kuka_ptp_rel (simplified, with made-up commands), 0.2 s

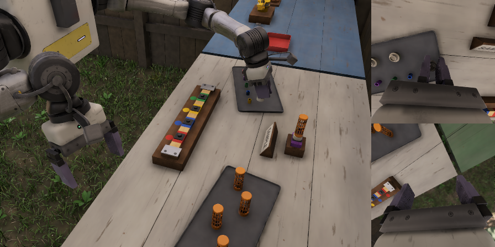R joints 87 77 -75 130 80 -95 -109, 419 -372 204, 29 -11 -95, -35 -94 0, 94. L joints 71 34 -72 84 -121 80 45, 656 196 65, 35 -2 -94, -6 -100 0, 15. Torso joints 249. Camera 728 -689 628, -28 72 -63, 93 36 0

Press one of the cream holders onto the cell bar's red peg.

R: PTP_REL {A1 0.01, A2 -0.06, A3 0.00, A4 -0.06, A5 -0.02, A6 0.00, A7 0.00}
L: PTP_REL {A1 0.56, A2 -1.43, A3 -0.34, A4 5.61, A5 -0.20, A6 2.71, A7 2.94}
L: GRIP(8.2)
